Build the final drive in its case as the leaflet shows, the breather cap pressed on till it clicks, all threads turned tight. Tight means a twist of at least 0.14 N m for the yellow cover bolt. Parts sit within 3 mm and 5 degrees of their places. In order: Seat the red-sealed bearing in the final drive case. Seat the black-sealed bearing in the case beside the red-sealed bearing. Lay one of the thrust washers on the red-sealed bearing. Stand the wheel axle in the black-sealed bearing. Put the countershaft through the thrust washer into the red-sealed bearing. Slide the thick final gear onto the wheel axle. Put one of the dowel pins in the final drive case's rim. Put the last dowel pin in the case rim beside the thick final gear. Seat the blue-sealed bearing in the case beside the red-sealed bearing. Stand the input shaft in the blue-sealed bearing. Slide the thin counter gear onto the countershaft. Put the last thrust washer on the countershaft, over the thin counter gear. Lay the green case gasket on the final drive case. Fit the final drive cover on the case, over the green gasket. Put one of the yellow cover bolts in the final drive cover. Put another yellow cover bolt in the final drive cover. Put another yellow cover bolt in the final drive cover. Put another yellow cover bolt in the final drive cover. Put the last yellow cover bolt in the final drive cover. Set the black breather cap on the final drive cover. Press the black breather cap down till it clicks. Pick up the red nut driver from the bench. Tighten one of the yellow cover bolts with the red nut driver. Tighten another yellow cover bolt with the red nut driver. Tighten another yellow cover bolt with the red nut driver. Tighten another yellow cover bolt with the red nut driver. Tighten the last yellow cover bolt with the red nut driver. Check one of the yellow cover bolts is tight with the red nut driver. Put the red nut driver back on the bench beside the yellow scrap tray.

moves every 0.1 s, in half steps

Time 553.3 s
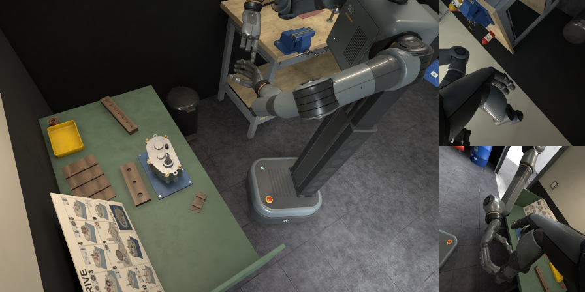C555 R547655470501600500491500400071t516487621i529604624m506544575r487540567e597651552 L537683469408500540461485409052t517487623i527419625m506419625r484419621e573614366

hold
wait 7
R491496511500504500500t501507502i500498501
R482492525500508500500t500515502i499492501
R473490534500510500500t500519502i499488501
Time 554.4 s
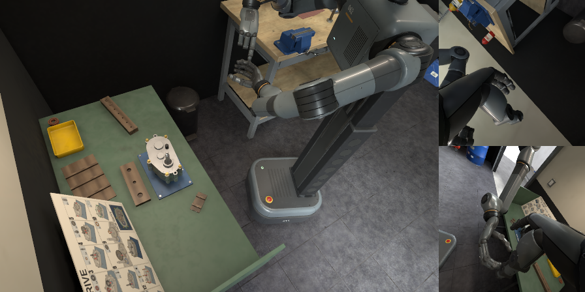C555 R545655472501600500488500401063t517493623i529601625m506544575r487540567e597650553 L537683469408500540461485409052t517487623i527419625m506419625r484419621e573614366

R469488540500512500500t500515501i499488500
R467486542500512500500t500505500i499490500
R467486542500512500500t500503500i500501500
R471488536500512500500t500512499i499491500m500499498r500500498
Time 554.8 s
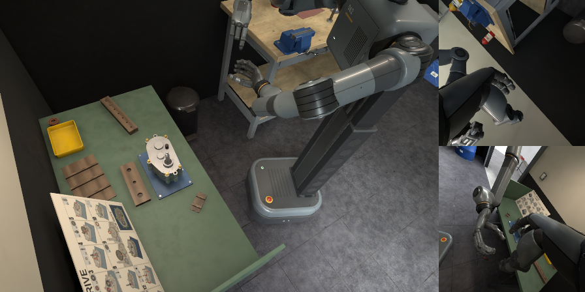C555 R537651482501600499478499402044t517507624i527590625m506544575r487540567e598648555 L537683469408500540461485409052t517487623i527419625m506419625r484419621e573614366

R480492527502510500500t500503500i500499500m500499500r500500499
R489496515i500497500r500500501
Rt500499500i500498499r500500501
Rt500498500i500498500
hold
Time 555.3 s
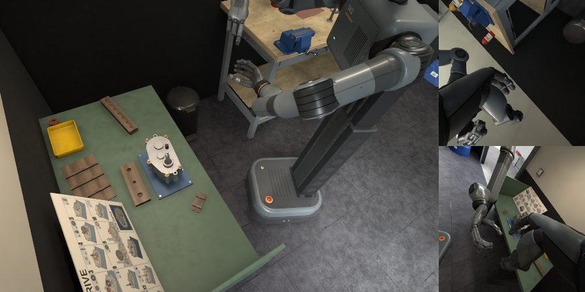C555 R535651485501600500475500403037t517511624i527584625m506543575r487540567e598647556 L537683469408500540461485409052t517487623i527419625m506419625r484419621e573614366

Rt500498500e500508494
Re498526476
Rt500499500e495544456
R500500500e494550445
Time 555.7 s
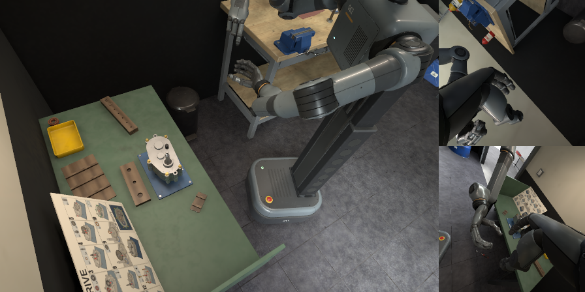C555 R535651485501600500475500403038t517509624i527584625m506543575r487540567e598653551 L537683469408500540461485409052t517487623i527419625m506419625r484419621e573614366

Re493546439
R500500500500500500500e493542437
Re493538435
Re493530437
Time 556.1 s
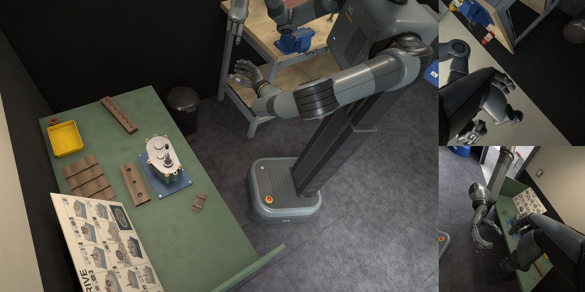C555 R535651485501600499475499403039t517509624i527584625m506543575r487540567e596662537 L537683469408500540461485409052t517487623i527419625m506419625r484419621e573614366

Re495516458
hold
hold
hold
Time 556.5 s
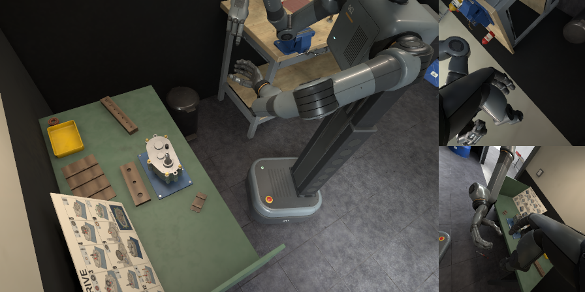C555 R535651485501600500475500403039t517509624i527584625m506543575r487540567e596664532 L537683469408500540461485409052t517487623i527419625m506419625r484419621e573614366

hold
L498496502502498500500
L492490501504494500500
L486482503504488498500
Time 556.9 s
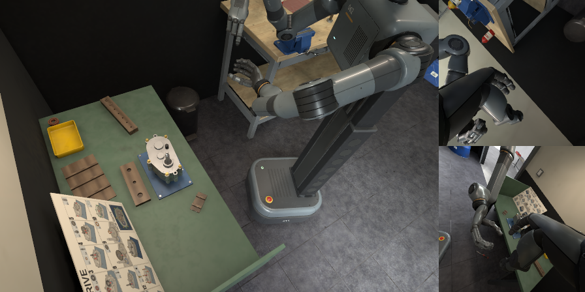C555 R535651485501600500475500403039t517509624i527584625m506543575r487540567e596664532 L536682469407500538462486408052t517487623i527419625m506419625r484419621e574614366

L480476504506484496500
L474470504508480497500
L466466497510474495500e511524487
L461464491511470493500e513528485
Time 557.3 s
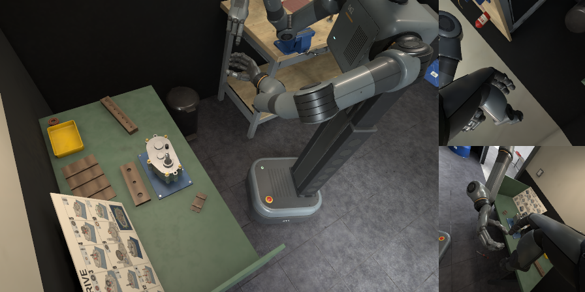C555 R535651485501600500475500403039t517509624i527584625m506543575r487540567e596664532 L531676469403500526474492404052t517487623i527419625m506419625r484419621e575617365

L455464483509466491500e515530485
L452466474507462488500e517534485
L451472464507460484500e517532485
L451480454506460478500e519532483
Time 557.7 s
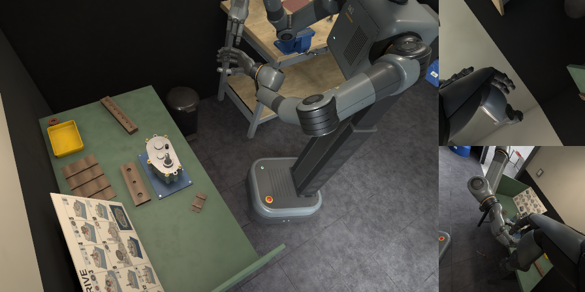C555 R535651485501600500475500403039t517509624i527584625m506543575r487540567e596664532 L521669464400508499500499400052t517487623i527419625m506419625r484419621e578624361

L454488446502460474500e523534482
L461500437498462468500e525536484
L471510430497464464500e530538480
L482520424495468460500e532536478
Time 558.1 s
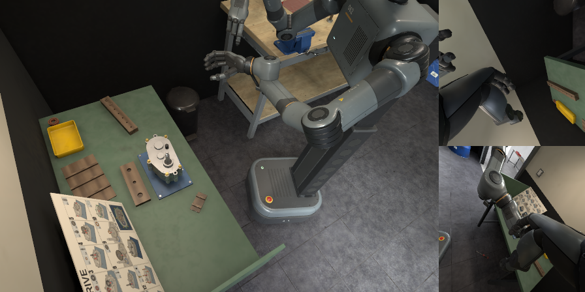C555 R535651485501600500475500403039t517509624i527584625m506543575r487540567e596664532 L511669448411533468532495405052t517487623i527419625m506419625r484419621e584631357

L490528423493474455500e532532478
L498534422494478451500e534532480
L510538423496482448500e533530482
L522542425498486446500e533526482
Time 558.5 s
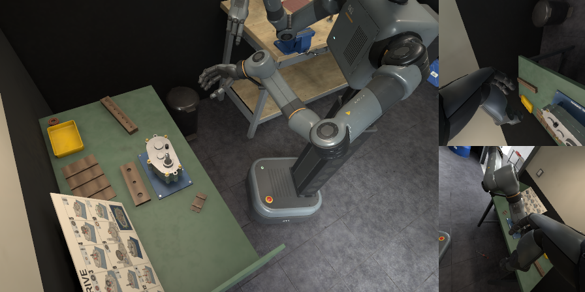C555 R535651485501600500475500403039t517509624i527584625m506543575r487540567e596664532 L512677430435560453542477412052t517487623i527419625m506419625r484419621e591638353

L533542432500494446500e533524482
L543536441504500448500e533522482
L550530452506506448500e533520484
L555524462510512451500e533518486
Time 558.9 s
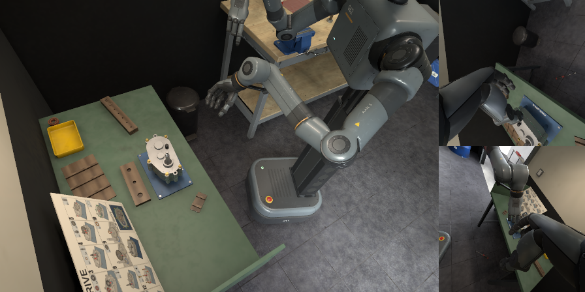C555 R535651485501600500475500403039t517509624i527584625m506543575r487540567e596664532 L522686417463581455529464411052t517487623i527419625m506419625r484419621e599643348

L558514472515516455500e533516486
L560506478517520461500e531514486
L559498484519522465500e529512486
L557494488520522469500e527510488
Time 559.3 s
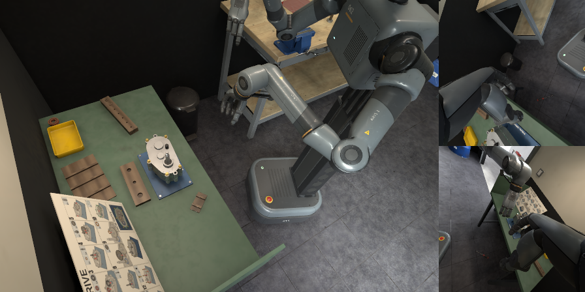C555 R535651485501600500475500403039t517509624i527584625m506543575r487540567e596664532 L534688413481593468508469405052t517487623i527419625m506419625r484419621e606646345

L551488492522522474500e527508488
L547484493522520480500e523508492
L540482495521518484500e521506494
L534482497519518485500e516504495
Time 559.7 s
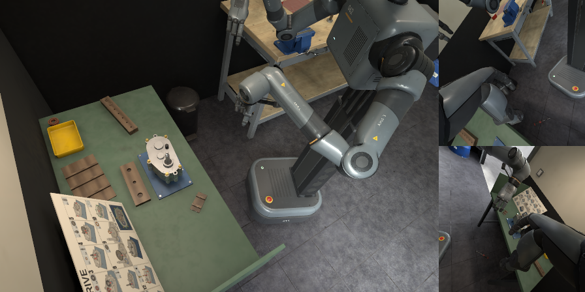C555 R535651485501600500475500403039t517509624i527584625m506543575r487540567e596664532 L546685412494599488486488402052t517487623i527419625m506419625r484419621e612647343

L528484498517514489500
R500500500 L522488500513510493500
L516490499508508495500
L508494499506506496500
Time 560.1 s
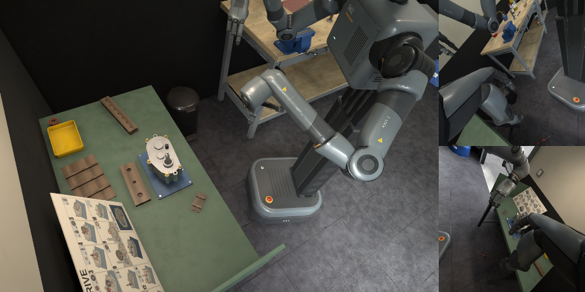C555 R535651485501600500475500403039t517509624i527584625m506543575r487540567e596664532 L552682412499600499477499403052t517487623i527419625m506419625r484419621e615648342

L502498500
L500500500500500500500
hold
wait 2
R500502500 L500502500
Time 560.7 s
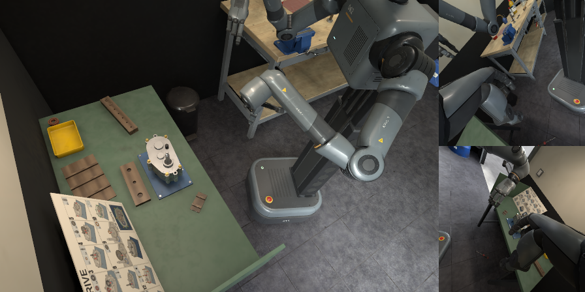C555 R535651485501600500475500403039t517509624i527584625m506543575r487540567e596664532 L552682412500600500476500403052t517487623i527419625m506419625r484419621e615648342

R500508500e500508500 L500508500e500510502
R500514500e498516500 L500514500e500518500
R500520500e498524500 L500520500e500524500
R500526500e498528500 L500526500e500528500
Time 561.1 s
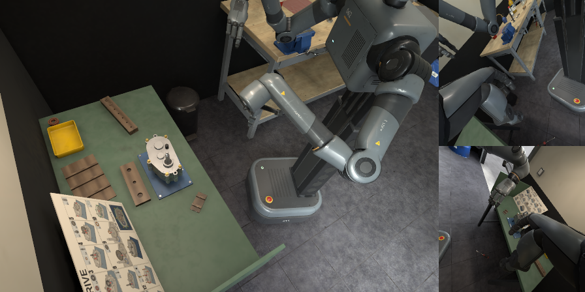C555 R535655485501600500475500403039t517509624i527584625m506543575r487540567e596667532 L552686412500600500476500403052t517487623i527419625m506419625r484419621e615651342

R500534500e500534500 L500534500e500534500
R500540500e500540500 L500538500e500538500
R500544500e502542500 L500544500e500542500
R500548500e506544500 L500550500e502544500
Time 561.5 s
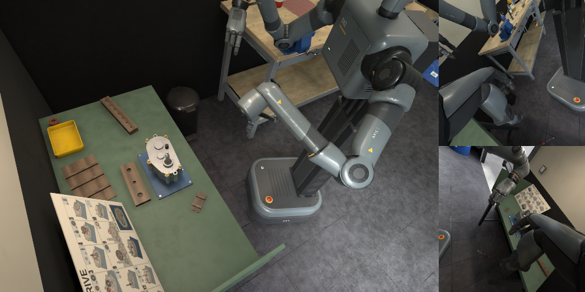C555 R535664485501600500475500403039t517509624i527584625m506543575r487540567e596676532 L552695412500600500476500403052t517487623i527419625m506419625r484419621e615659342

R500550500e506544500 L500550500e502544500
R500546500e504544500 L500544500e500542500
R502540500e500542500 L502540500e500542500
R502542500e500542500 L502542500e500542500
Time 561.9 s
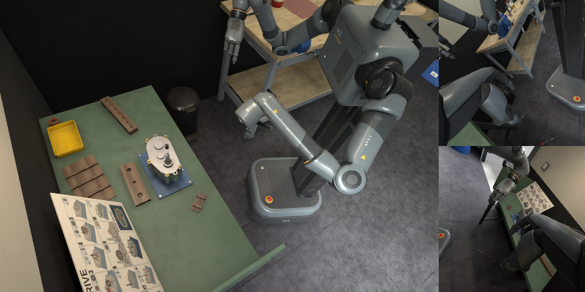C555 R535674485501600500475500403039t517509624i527584625m506543575r487540567e597685532 L552705412500600500476500403052t517487623i527419625m506419625r484419621e616669342

R500542500e500542500 L500542500e500542500
R500542500e500540500 L500542500e500542500
R500538500e498540500 L500538500e500540500
R500540500e500540500 L500540500e500540500
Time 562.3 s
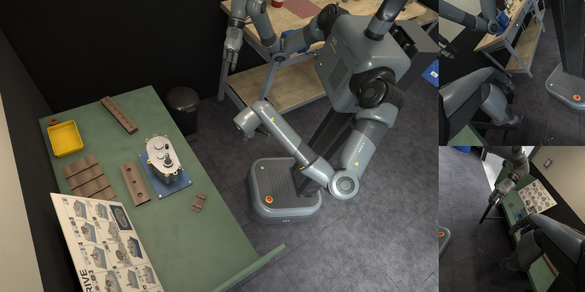C555 R535683485501600500475500403039t517509624i527584625m506543575r487540567e597694532 L552714412500600500476500403052t517487623i527419625m506419625r484419621e616678342

R500538500e500540500 L500540500e500540500
R500538500e500540500 L500538500e500540500
R500538500e498540500 L500536500e498540500
R500542500e500542500 L500540500e500542500
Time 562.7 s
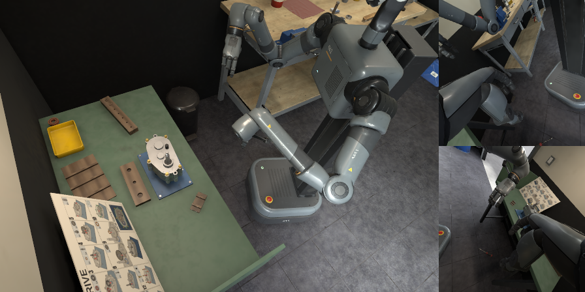C555 R535692485501600500475500403039t517509624i527584625m506543575r487540567e597703532 L552723412500600500476500403052t517487623i527419625m506419625r484419621e615687342

R500542500e500542500 L500542500e500542500
R502542500e502542500 L500544500e500542500
R502540500e502542500 L500542500e500540500
R500540500e500540500 L500540500e500540500
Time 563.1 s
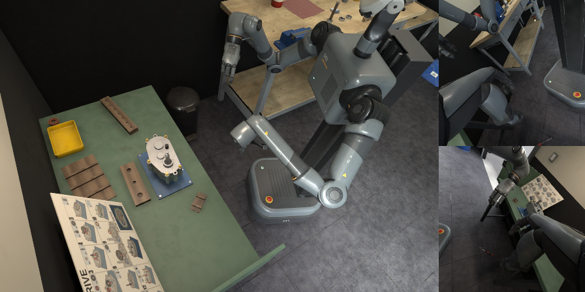C555 R535700485501600500475500403039t517509624i527584625m506543575r487540567e597712532 L552731412500600500476500403052t517487623i527419625m506419625r484419621e616696342

R500540500e500540500 L500538500e500540500
R500540500e500540500 L500538500e500540500
R500538500e500540500 L502538500e500540500
R500538500e498540500 L502538500e500540500
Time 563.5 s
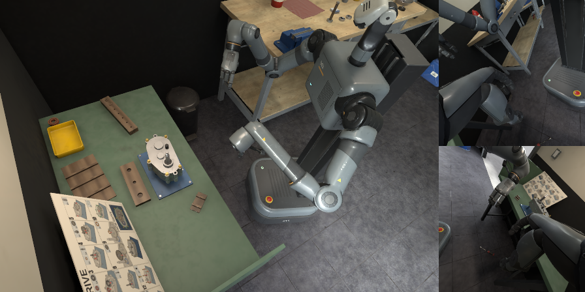C555 R535710485501600500475500403039t517509624i527584625m506543575r487540567e597721532 L552741412500600500476500403052t517487623i527419625m506419625r484419621e616705342

R500540500e500542500 L500542500e500540500
R500540500e500540500 L500542500e498540500
R500542500e502540500 L500542500e500540500
R500540500e500540500 L500540500e500540500
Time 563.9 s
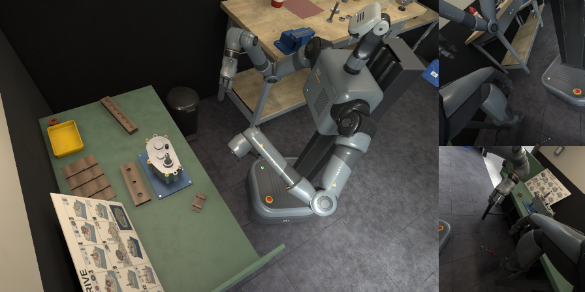C555 R535719485501600500475500403039t517509624i527584625m506543575r487540567e597730532 L552750412500600500476500403052t517487623i527419625m506419625r484419621e616714342

R500540500e500540500 L500540500e500542500
R500538500e498540500 L500538500e498540500
R500542500e502542500 L500540500e500540500
R502538500e500540500 L500538500e500540500
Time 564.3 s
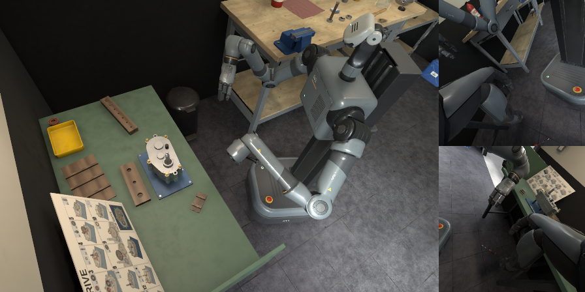C555 R535728485501600500475500403039t517509624i527584625m506543575r487540567e597739532 L552759412500600500476500403052t517487623i527419625m506419625r484419621e616722342

R502540500e500540500 L500540500e500540500
R500542500e500540500 L500542500e500540500
R500540500e500540500 L500540500e500540500
R500538500e500540500 L500540500e500540500
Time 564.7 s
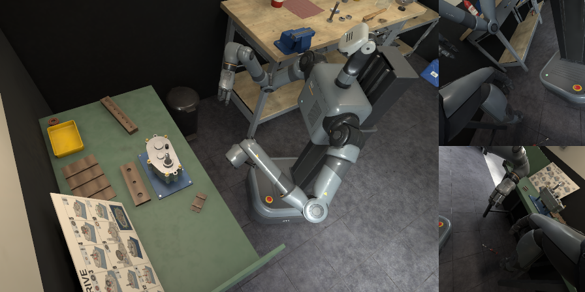C555 R535736485501600500475500403039t517509624i527584625m506543575r487540567e597748532 L552767412500600500476500403052t517487623i527419625m506419625r484419621e616731342

R500540500e500540500 L502540500e500540500
R500538500e500540500 L502538500e500540500
R500538500e500540500 L500538500e500540500
R500536500e498540500 L500538500e498540500
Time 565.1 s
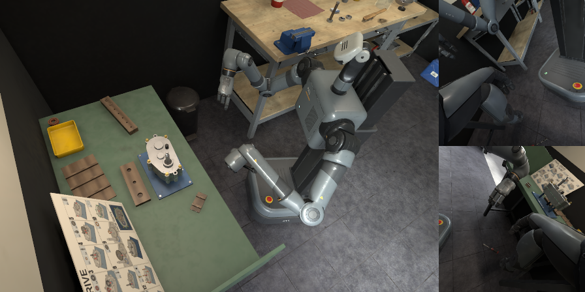C555 R535745485501600500475500403039t517509624i527584625m506543575r487540567e597757532 L552776412500600500476500403052t517487623i527419625m506419625r484419621e616740342

R500534500e494538500 L500532500e498540500
R500526500e492534499 L500526500e496534500
R500518500e496524500 L500520500e498524500
R500512500e500514500 L500512500e500514500
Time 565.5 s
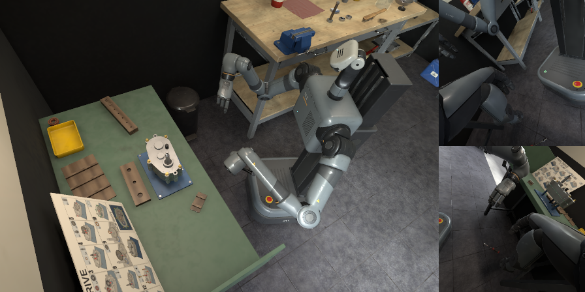C555 R535750485501600500475500403039t517509624i527584625m506543575r487540567e596764532 L552781412500600500476500403052t517487623i527419625m506419625r484419621e615747342

L500506500
hold
R500502500
hold
hold
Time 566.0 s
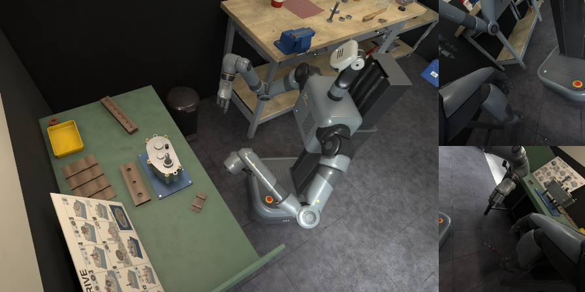C555 R535751485501600500475500403039t517509624i527584625m506543575r487540567e596764532 L552782412500600500476500403052t517487623i527419625m506419625r484419621e615748342

hold
R500502500 L500502500
R500508500e500508500 L500508500e500508500
R500516500e500516500 L500514500e500516500
R500522500e500522500 L500520500e500522500
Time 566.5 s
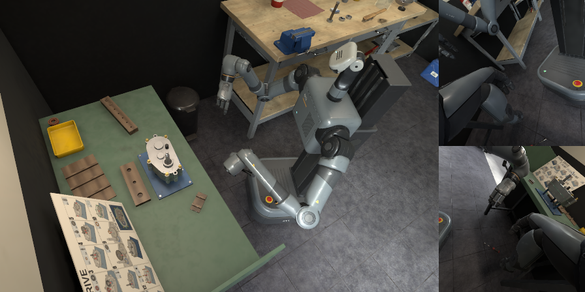C555 R535753485501600500475500403039t517509624i527584625m506543575r487540567e596766532 L552784412500600500476500403052t517487623i527419625m506419625r484419621e615750342

R500526500e500528500 L500526500e500526500
R500532500e500534500 L502534500e500532500
R500538500e500538500 L500540500e500538500
R500544500e502542500 L500544500e500542500
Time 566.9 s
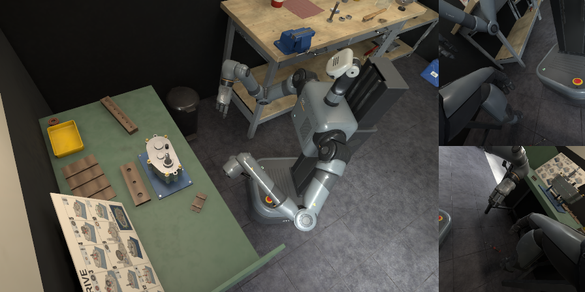C555 R535761485501600500475500403039t517509624i527584625m506543575r487540567e596773532 L552792412500600500476500403052t517487623i527419625m506419625r484419621e615757342

R500550500e506544500 L500548500e502544500
R500548500e506544500 L500548500e502542500
R502542500e502540500 L500542500e500540500
R502540500e502540502 L500542500e500540500
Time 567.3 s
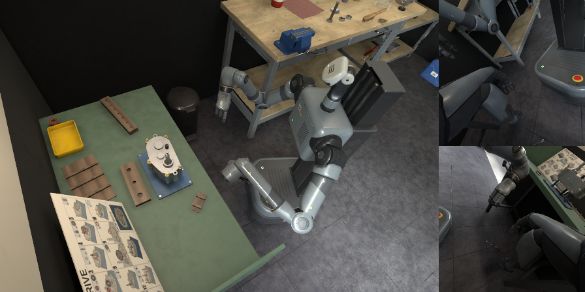C555 R535771485501600500475500403039t517509624i527584625m506543575r487540567e597782532 L552802412500600500476500403052t517487623i527419625m506419625r484419621e616766342

R500540500e500540500 L500540500e500540500
R500542500e500540500 L500540500e500540500
R500538500e498540500 L500538500e500540500
R500538500e498540500 L500540500e500540500
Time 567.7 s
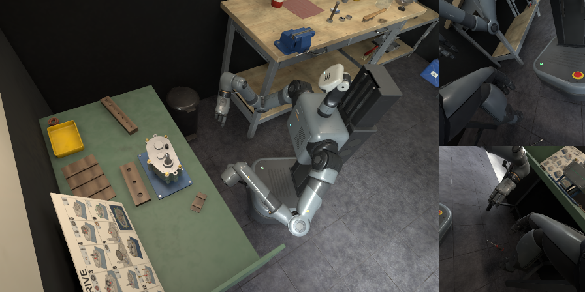C555 R535780485501600500475500403039t517509624i527584625m506543575r487540567e597791532 L552811412500600500476500403052t517487623i527419625m506419625r484419621e616775342

R500542500e500542500 L500542500e500542500
R500544500e502544500 L500544500e500542500
R500542500e500542500 L500540500e500542500
R500538500e498540500 L500538500e500540500
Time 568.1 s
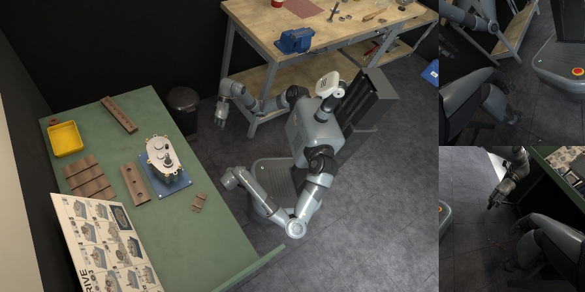C555 R535789485501600500475500403039t517509624i527584625m506543575r487540567e597801532 L552820412500600500476500403052t517487623i527419625m506419625r484419621e616784342

R500540500e500540500 L500540500e500542500
R500542500e502542500 L500542500e500542500
R500540500e500542500 L500540500e500542500
R500538500e498540500 L500538500e500540500
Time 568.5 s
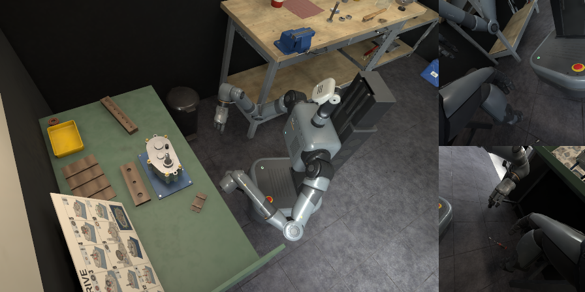C555 R535798485501600500475500403039t517509624i527584625m506543575r487540567e597810532 L552829412500600500476500403052t517487623i527419625m506419625r484419621e615793342

R500538500e500540500 L500538500e500540500
R500542500e502542500 L500542500e500540500
R502542500e502542500 L502542500e500542500
R502540500e500542500 L500540500e500542500
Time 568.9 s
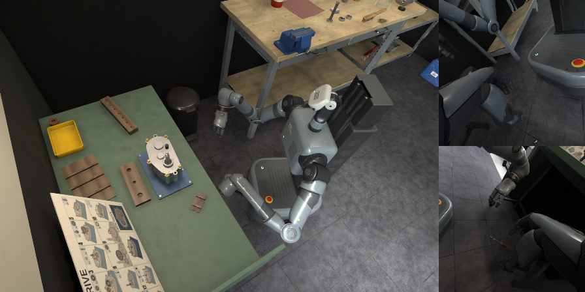C555 R535807485501600500475500403039t517509624i527584625m506543575r487540567e597819532 L552838412500600500476500403052t517487623i527419625m506419625r484419621e616802342

R500542500e500542500 L500542500e500542500
R500542500e500542500 L500542500e500542500
R500542500e500542500 L500544500e500542500
R500540500e500540500 L500540500e500540500
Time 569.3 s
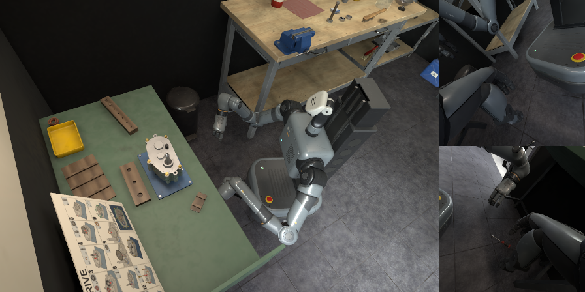C555 R535816485501600500475500403039t517509624i527584625m506543575r487540567e597828532 L552848412500600500476500403052t517487623i527419625m506419625r484419621e616811342

R500538500e498538500 L500538500e500538500
R500540500e500540500 L500538500e500540500
R500542500e500542500 L500542500e500542500
R500542500e500542500 L500542500e500542500
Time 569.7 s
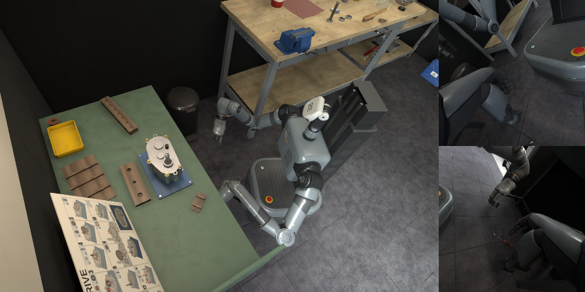C555 R535825485501600500475500403039t517509624i527584625m506543575r487540567e597837532 L552856412500600500476500403052t517487623i527419625m506419625r484419621e615820342

R500540500e500540500 L500540500e500540500
R500538500e500538500 L500538500e500538500
R500536500e500538500 L500536500e500538500
R500538500e500538500 L500538500e500538500
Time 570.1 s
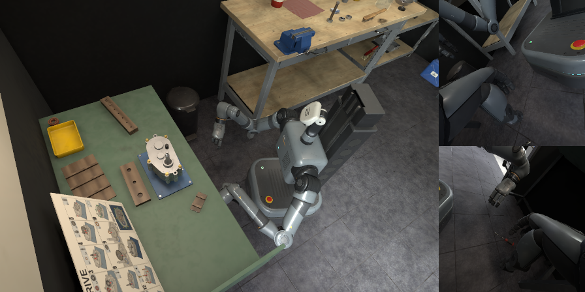C555 R535834485501600500475500403039t517509624i527584625m506543575r487540567e597845532 L552865412500600500476500403052t517487623i527419625m506419625r484419621e615829342

R500538500e500540500 L502540500e500538500
R500540500e500540500 L500540500e500540500
R500540500e500540500 L500538500e500540500
R500538500e500540500 L500538500e500540500
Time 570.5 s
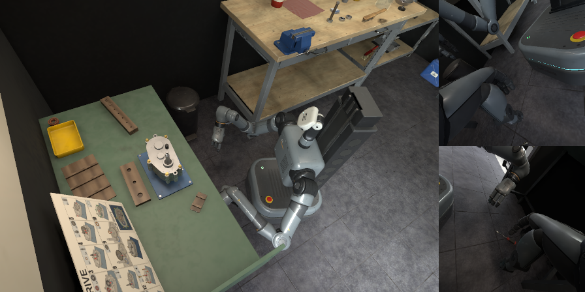C555 R535842485501600500475500403039t517509624i527584625m506543575r487540567e597854532 L552873412500600500476500403052t517487623i527419625m506419625r484419621e616837342

R500536500e498540500 L500538500e500540500
R500534500e496538500 L500534500e498538500
R500528500e494536500 L500528500e496536498
R500520500e494526500 L500520500e498526498
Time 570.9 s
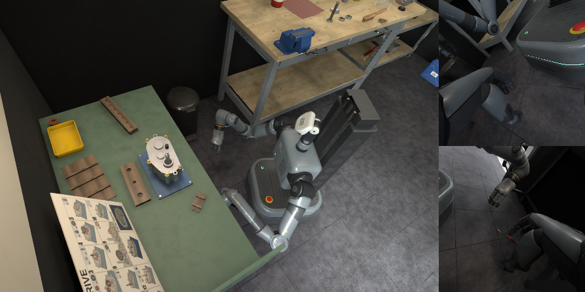C555 R535849485501600500475500403039t517509624i527584625m506543575r487540567e596862532 L552880412500600500476500403052t517487623i527419625m506419625r484419621e615846342

R500514500e498516500 L500514500e500516500
R500508500e502508500 L500508500e500508500
hold
R500502500
hold
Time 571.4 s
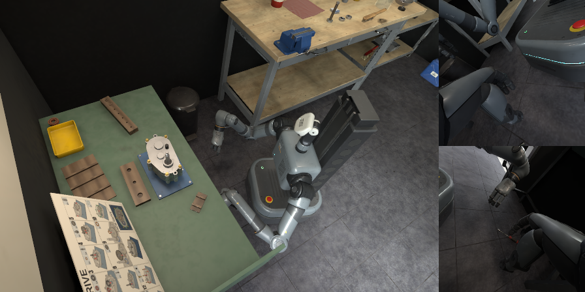C555 R535851485501600500475500403039t517509624i527584625m506543575r487540567e596864532 L552882412500600500476500403052t517487623i527419625m506419625r484419621e615848342

hold
hold
L498512504t500501500m500499500r500499500
L496524506
L493538510
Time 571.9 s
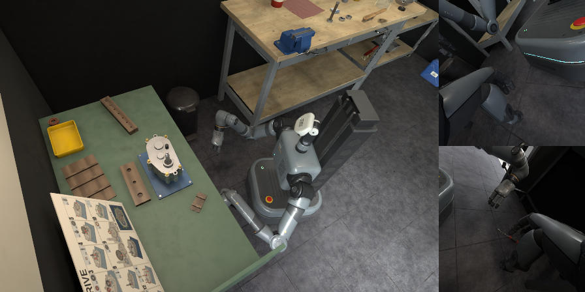C555 R535851485501600500475500403039t517509624i527584625m506543575r487540567e596864532 L551884413500600500476500403053t517488623i527419625m506418625r484418621e615849343

L493550514
L489564515
L487574519500498500500
L486584521
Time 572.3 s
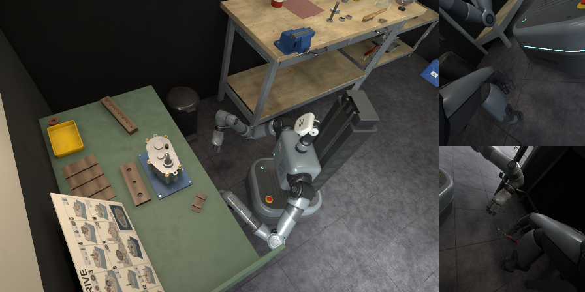C555 R535851485501600500475500403039t517509624i527584625m506543575r487540567e596864532 L549898416501600500476500403053t517488623i527419625m506418625r484418621e614853347

L484588523
L484584521
L487576519
L489564517
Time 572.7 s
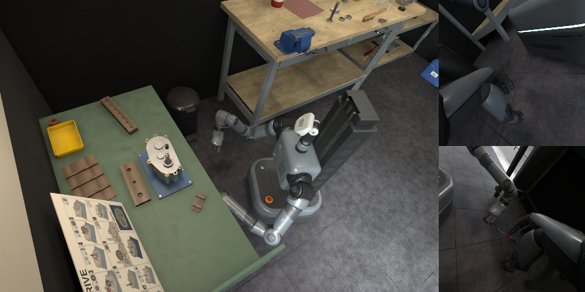C555 R535851485501600500475500403039t517509624i527584625m506543575r487540567e596864532 L546916421501600500477501403053t517488623i527419625m506418625r484418621e612858354

L489552513
L491538509
L495526508
L500514504
